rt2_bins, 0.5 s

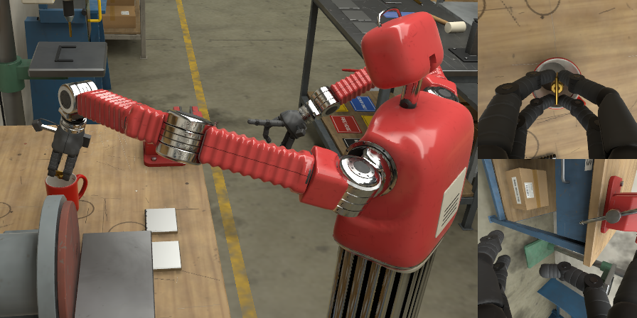R 530 -199 918, 55 56 -62, 43 44 79, 126, tips 18 -74 147, 18 103 129, -18 -14 125, -18 -74 147. L 731 434 1022, 30 8 -95, 57 -82 11, 1, tips 18 8 146, 18 -10 147, -18 -9 148, -18 8 147. Camera -366 1248 1862, 48 -71 -51, -80 -59 6

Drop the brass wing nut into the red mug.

0 128 128 128 128 128 128 0 128 128 128 128 128 128 128 128 128 128 128 128 128 128 128 128 128 128 209 128 139 129 128 118 128 128 118 127 128 138 128
